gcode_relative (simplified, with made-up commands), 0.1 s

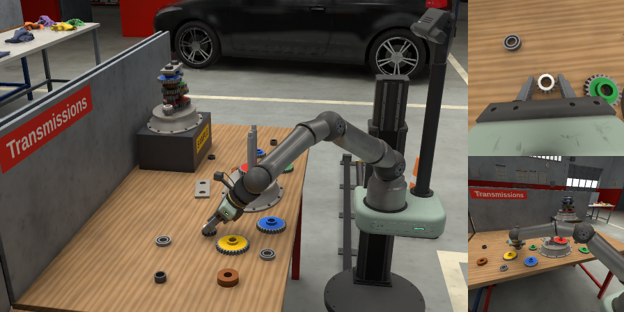R 534 -580 31, -5 -67 -74, -100 8 0, 48. Camera 1920 -252 863, -91 -16 -39, -17 99 -2

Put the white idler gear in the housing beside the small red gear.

G91 G1 X0.0 Y0.0 Z0.0 A0.0 B0.0 C0.0 S7.7
